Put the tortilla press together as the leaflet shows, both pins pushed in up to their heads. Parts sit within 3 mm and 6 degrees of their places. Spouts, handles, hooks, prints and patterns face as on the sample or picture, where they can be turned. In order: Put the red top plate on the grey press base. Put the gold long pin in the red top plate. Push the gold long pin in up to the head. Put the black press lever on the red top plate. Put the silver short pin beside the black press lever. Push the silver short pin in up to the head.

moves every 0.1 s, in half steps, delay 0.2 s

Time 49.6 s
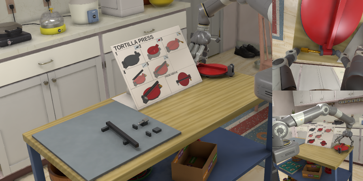C523 R570674730483598490445482418120t500427676i530624658m500570678r470625657e613571650

R500496500t500498500m500502500
R500482500t500497500
R500468500500502498500t500498500
R500462498501506496500
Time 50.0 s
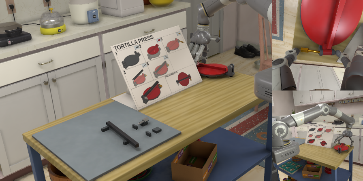C523 R570674730484598489445482418121t500426676i530624658m500571678r470625657e612571650

R500466500501518492500
R505470505500530490500
R503476506498544488500t500501500
R503482504498554488500
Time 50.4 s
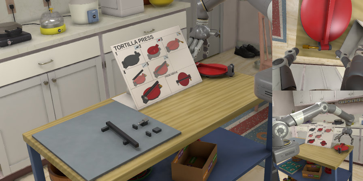C523 R570666730487599491437485424124t500425676i530624658m500572678r470625657e611567648

R500488502498558490500
R500490500498560490500
R500496500499560492500
R498500500499560492500
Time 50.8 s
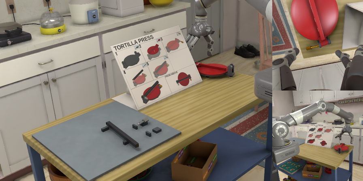C523 R571662731492599494410490457123t500426676i530624658m500572678r470625657e607565646

R500500500499560494500
R500500500501560494500
R500500500499560494500
R500500498499560496500
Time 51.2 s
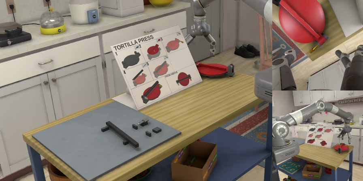C523 R571662731495600496400495502123t500426676i530624658m500572678r470625657e603564644

R500500500500560498500
R500498500500560498500e480502491
R500500500498560498500
R500502498498560498500
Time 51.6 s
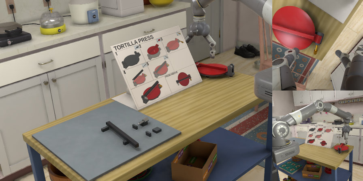C523 R571662731496600498412498547123t500426676i530624658m500572678r470625657e600564642

R502500500498560498500
R500498500498560500500
R498500500496560501500
R500500500496560501500
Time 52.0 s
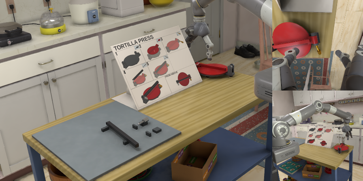C523 R571662731497600498443500582123t500426676i530624658m500572678r470625657e597565641

R502500502496560501500
R502500500494560501500
R500500500494560501500
R500500500494560501500
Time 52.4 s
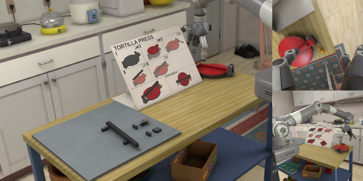C523 R571662731495600496486503599123t500426676i530624658m500572678r470625657e595566641

R500502498492558501500
R500506498492558501500
R498514498492550501500
R497522496492538501500
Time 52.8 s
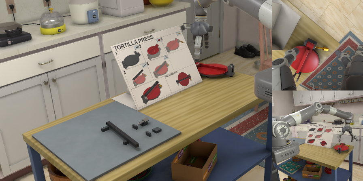C523 R571662731492599494532509594123t500426676i530624658m500572678r470625657e594568641

R497530496492524503500
R497534496495512505500
R499536496
R500534498
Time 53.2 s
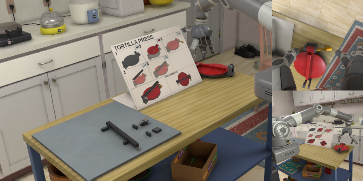C523 R570668730488599491555514583123t500426676i530624658m500572678r470625657e594572643

R500528500500500500500
R500520500
R500508500
hold
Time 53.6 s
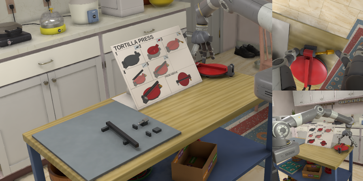C523 R570675730487599490555515582123t500426676i530624658m500572678r470625657e595576644

R500504500
hold
Rt500504500m500495500
R500504498t500505500m500494500
R502504498
Rt500503500m500495501
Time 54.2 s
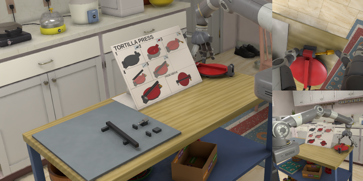C523 R570675730488599491556514582122t500426676i530624658m500571678r470625657e594576644

Rt500502500
Rt500502500m500496501
R499502496500502500500t500499500e491500493
R499498496506502497500t500502501i500499500m500491501r500498502
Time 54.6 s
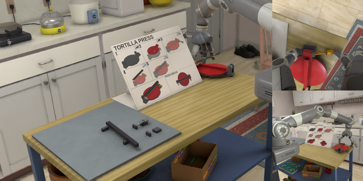C523 R570675730488599491555514582115t500430676i530624658m500569677r470625657e594576644

R499494496509502492500t500508501i500496503m500484501r500493506
R500488498511504492500t500513501i500493506m500479500r500493506
R499486496512504490500t500510501i500493505r500492506
R499486496514504489500t500500499i500505496m500505500r500505495
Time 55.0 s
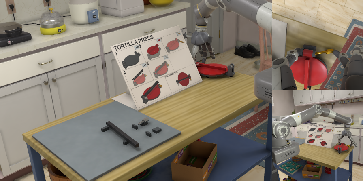C523 R570674730491600496557508582107t500433676i530618663m500563678r470621660e591573641

R502488498512504490500m500512500r500507494
R502488500509502492500t500498499i500510492m500513499
R502494498505500495500m500504499
R500496500504500497500
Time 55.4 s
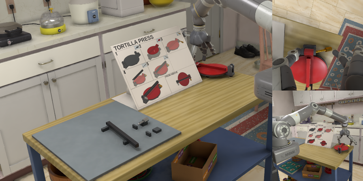C523 R570672729499600506560496580108t500433676i530620661m500564678r470623658e585567634

Rm500498500
R500500500t500501500i500502498
hold
Rt500497500i500502498m500503500
R500504500494500503500t500493500i500503497m500506500
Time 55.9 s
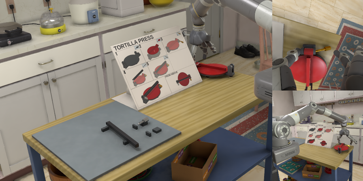C523 R570671729500600508560493580110t500432675i530623659m500565678r470625657e583566632

R502508502491498508500t500492500
R503512504490498510500t500496500
R500508502488498510500
R500510500487498508500
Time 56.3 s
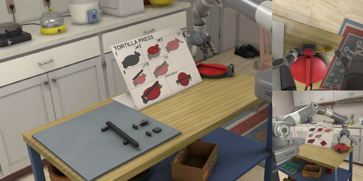C523 R571672729497600504559499581121t500426676i530622659m500570678r470625657e585567634

R500510502489498508500
R500510502490498510500
R502508502490498510500
R500504502493500505500
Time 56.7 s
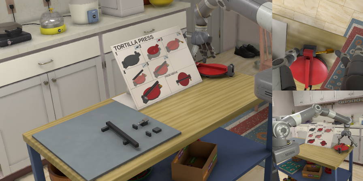C523 R570675729490599495558510581121t500426676i530622659m500571678r470625657e590572640

hold
hold
R500504500m500500501
Rt500507500i500502498m500494501
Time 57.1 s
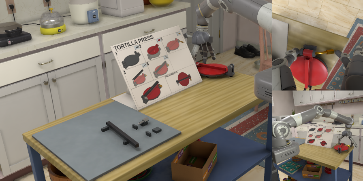C523 R570675729488599491557515581122t500426676i530622659m500572677r470625657e593575643

hold
R500506500t500505500
Rt500499500i500503497m500494500
R500506498t500497500
Rm500494500
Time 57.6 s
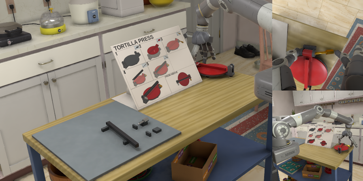C523 R570675730488599491557514581115t500430676i530621660m500568678r470625657e593575643

Rt500500501m500497501
Rt500505501i500503498m500492501r500498502
Rt500509501i500499501m500487501r500493506
Rt500510501i500494505m500484501r500493506
Ri500492506m500486501r500492506
Rt500509500i500491507m500485501r500492506
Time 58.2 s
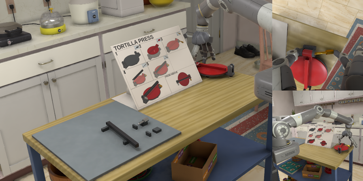C523 R570675730488599491557514581109t500431676i530621660m500564678r470621660e593575643

Rt500509500i500493505r500492506
Ri500492505r500492505
R500502498502500500500i500494504r500492505
R500498498506502497500i500494504r500492505
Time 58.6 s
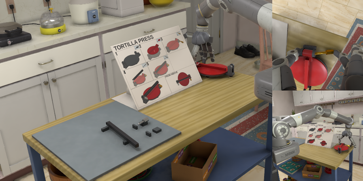C523 R570675730488599492557514581108t500432676i530611668m500564678r470612667e593575643

R502494498507502495500i500494503r500492505
R502492498511502492500t500508501i500497502r500492504
R502488498512502490500i500498501
R499488496512502490500i500497501r500496502
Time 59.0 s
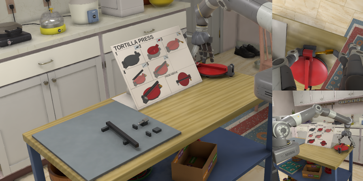C523 R570675729490599496558509581106t500433676i530603673m500562678r470602673e591572641

R500488498512502490500i500499500r500496501
R502490498509502492500i500498501r500497501
R502490498507500495500i500496502
Ri500496502m500489500
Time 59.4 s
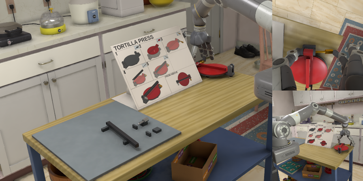C523 R571673729498600506560497580104t500433676i530601674m500561678r470595676e585567635

Rt500509501
Ri500498501
hold
hold
Rt500509500i500499500
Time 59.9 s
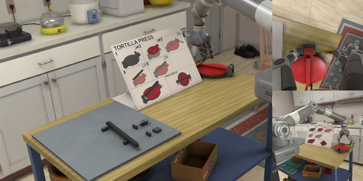C523 R571672729499600508560494580104t500433676i530597676m500560678r470595676e583566633

hold
Ri500499500
R500498500i500499500
hold
hold
